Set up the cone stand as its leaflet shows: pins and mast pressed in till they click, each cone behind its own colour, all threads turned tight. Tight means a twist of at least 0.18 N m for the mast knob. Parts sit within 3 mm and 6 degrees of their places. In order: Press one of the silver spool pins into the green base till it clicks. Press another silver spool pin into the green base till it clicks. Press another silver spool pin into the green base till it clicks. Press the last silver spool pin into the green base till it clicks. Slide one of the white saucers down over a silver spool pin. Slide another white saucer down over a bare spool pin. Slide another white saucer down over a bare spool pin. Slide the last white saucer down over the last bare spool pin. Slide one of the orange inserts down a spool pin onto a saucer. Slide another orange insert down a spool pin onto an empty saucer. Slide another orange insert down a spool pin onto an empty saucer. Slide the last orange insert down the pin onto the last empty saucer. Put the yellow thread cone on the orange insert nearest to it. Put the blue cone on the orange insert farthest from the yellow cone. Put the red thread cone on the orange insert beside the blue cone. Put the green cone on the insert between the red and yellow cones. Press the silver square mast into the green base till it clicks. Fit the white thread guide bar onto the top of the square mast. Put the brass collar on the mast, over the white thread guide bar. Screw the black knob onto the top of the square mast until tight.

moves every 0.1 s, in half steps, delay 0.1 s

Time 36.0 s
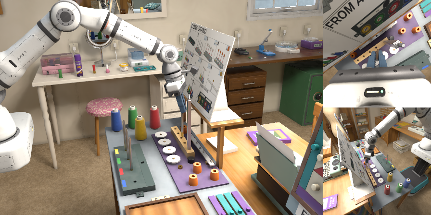C523 R520622525526596493472500404009e422526515

R416498445500496502500
R417506441500496502500
R420508436
R427508428500498500500
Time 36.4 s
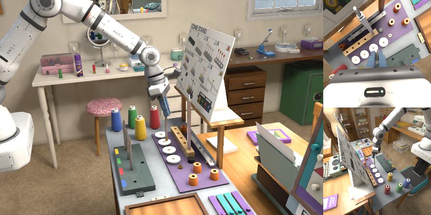C523 R503622513526596494475500403009e411514509

R433508421498496500500
R440508415498496502500
R449506411
R457508407500498500500
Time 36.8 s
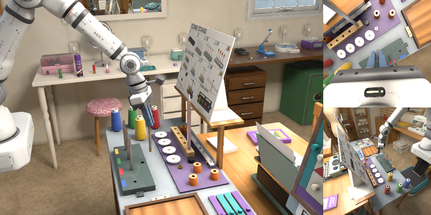C523 R488624496526596494477500403009e402507501

R461512406500498500500
R466518413500498500500
R473524424498498500500
R480528445498498500500
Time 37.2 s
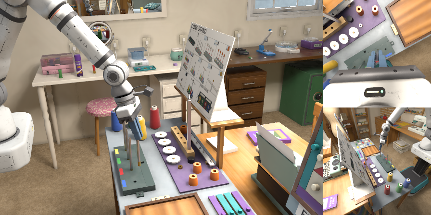C523 R479626477526596495478501402009e399505492

R489530470
R495524487
R499512496
hold
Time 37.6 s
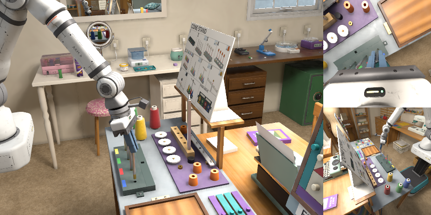C523 R476633469526596494479500402009e401508488

hold
hold
R500506500
R498512502
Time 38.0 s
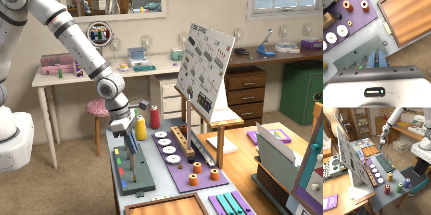C523 R476633469526596494479500402009e401508488

R498516502
R500514500500498500500
R500508500
hold
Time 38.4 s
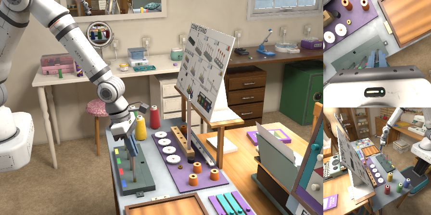C523 R476636469526596494480500402009e403509487

hold
R500510500
R500520500
R500526500
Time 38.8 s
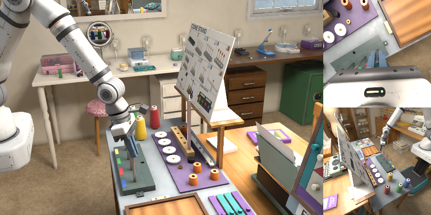C523 R476637469526596494480500402009e404509487

R500524500
R500522500
hold
hold
R500506500
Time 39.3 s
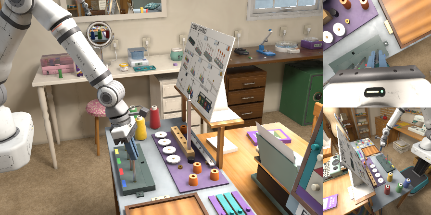C523 R476639469526596494480500402009e405510487

R500500500
R500498500
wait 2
R500498500500500500540
R500498500500500500540
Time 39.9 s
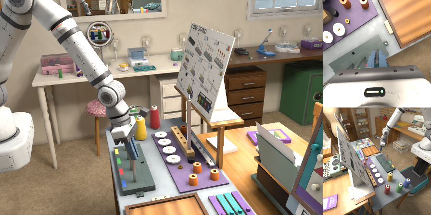C523 R476639469526596494480500402009e405510487

R500498500500500500540
R498498500500500500540
R498500500500500500540
R500500500
